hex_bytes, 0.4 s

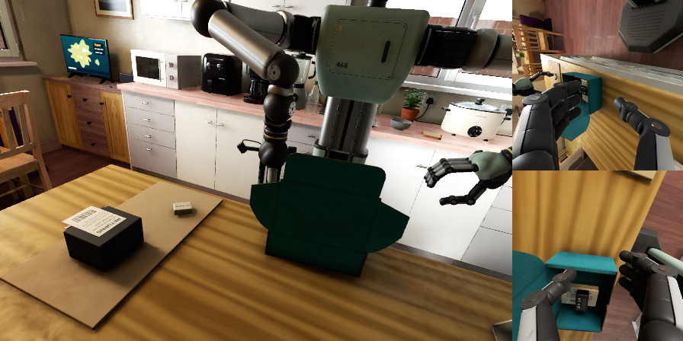R 70 360 642, 1 100 0, 3 0 100, 65, tips 0 -42 145, 23 41 147, 0 41 147, -23 41 147. L 506 294 600, -66 71 26, 66 70 -26, 49, tips 0 34 145, 23 -33 146, 0 -33 146, -23 -33 147. Base. Camera 1313, 4 43 90, 100 -9 0

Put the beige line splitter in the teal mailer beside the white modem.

A648CC7C58048127437AE8008008008008008008008008008008008008008008008008008009B2800800800800800800800800800800800800800800800
